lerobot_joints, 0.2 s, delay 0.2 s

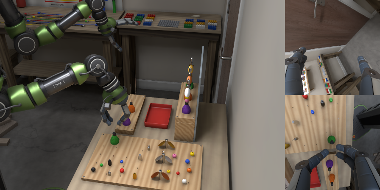R joints -3 -14 119 -22 -76 -142, 411 -236 96, -6 4 -100, -82 57 7, 18, tips 0 -18 145, 12 18 146, -12 17 147. L joints 0 9 109 0 -102 0, 641 221 227, 83 0 -56, -56 0 -83, 126, tips 0 75 145, 12 -74 147, -12 -74 147. Torso joints 778. Base. Camera 126 -1176 826, 33 78 -53, 92 -40 -1
{"right_j1.pos": -3.1, "right_j2.pos": -14.3, "right_j3.pos": 118.8, "right_j4.pos": -21.7, "right_j5.pos": -75.7, "right_j6.pos": -142.4, "right_grip.pos": 15, "right_thumb_x.pos": 0.0, "right_thumb_y.pos": -18.3, "right_thumb_z.pos": 145.3, "right_index_x.pos": 11.5, "right_index_y.pos": 17.6, "right_index_z.pos": 146.5, "right_middle_x.pos": -11.5, "right_middle_y.pos": 16.8, "right_middle_z.pos": 146.6, "left_j1.pos": 0.1, "left_j2.pos": 8.8, "left_j3.pos": 109.2, "left_j4.pos": 0.1, "left_j5.pos": -102.2, "left_j6.pos": -0.2, "left_grip.pos": 100, "left_thumb_x.pos": 0.0, "left_thumb_y.pos": 75.2, "left_thumb_z.pos": 145.4, "left_index_x.pos": 11.5, "left_index_y.pos": -74.1, "left_index_z.pos": 146.5, "left_middle_x.pos": -11.5, "left_middle_y.pos": -74.1, "left_middle_z.pos": 146.5, "t1.pos": 778.4, "forward.pos": 0.0, "left.pos": 0.0, "turn_left.pos": 0.0}

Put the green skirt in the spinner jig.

{"right_j1.pos": -2.9, "right_j2.pos": -15.2, "right_j3.pos": 116.1, "right_j4.pos": -22.0, "right_j5.pos": -72.0, "right_j6.pos": -141.3, "right_grip.pos": 14, "right_thumb_x.pos": 0.0, "right_thumb_y.pos": -18.2, "right_thumb_z.pos": 145.3, "right_index_x.pos": 11.5, "right_index_y.pos": 17.8, "right_index_z.pos": 146.4, "right_middle_x.pos": -11.5, "right_middle_y.pos": 16.4, "right_middle_z.pos": 146.9, "left_j1.pos": 0.1, "left_j2.pos": 8.8, "left_j3.pos": 109.2, "left_j4.pos": 0.1, "left_j5.pos": -102.2, "left_j6.pos": -0.1, "left_grip.pos": 100, "left_thumb_x.pos": 0.0, "left_thumb_y.pos": 75.2, "left_thumb_z.pos": 145.4, "left_index_x.pos": 11.5, "left_index_y.pos": -74.1, "left_index_z.pos": 146.5, "left_middle_x.pos": -11.5, "left_middle_y.pos": -74.1, "left_middle_z.pos": 146.5, "t1.pos": 778.4, "forward.pos": 0.0, "left.pos": 0.1, "turn_left.pos": 0.0}
